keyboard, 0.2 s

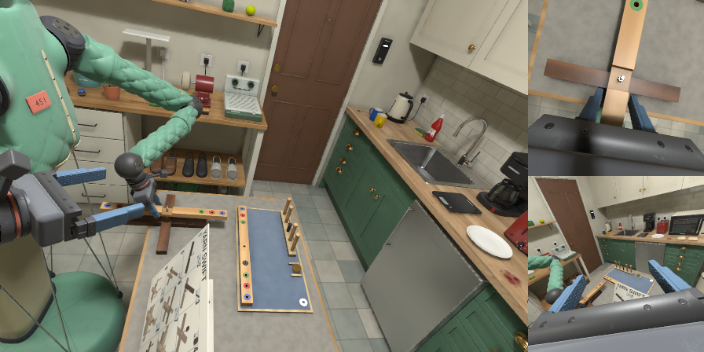R -173 341 374, 66 18 73, 75 -5 -66, 110. L -233 802 819, 42 90 6, 13 0 -99, 46. Camera 872, 12 57 82, 98 -21 0

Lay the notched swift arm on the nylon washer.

L> z5
